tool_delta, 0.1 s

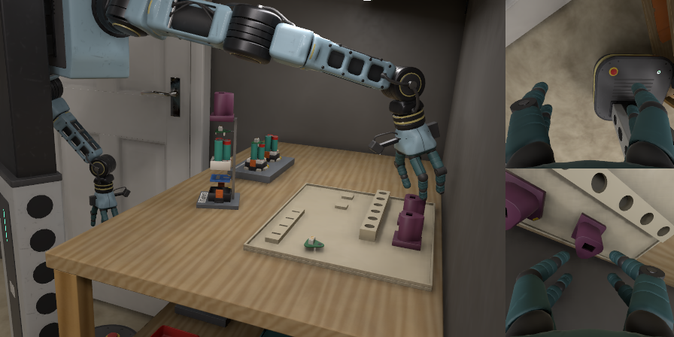R 368 272 897, 34 94 5, -13 0 99, 54, tips 19 -35 131, 19 35 131, -19 35 131, -19 -35 131. L -475 636 1428, 0 100 0, 64 0 -77, 112, tips 19 66 131, 19 -66 131, -19 -66 131, -19 66 131. Base. Camera 1224, 1 27 96, 100 -5 0

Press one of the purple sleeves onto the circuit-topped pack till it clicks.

R501500502500500500501t500500500i500500500m500500500r500500500 L500500500500500500500r500500500 B500500500
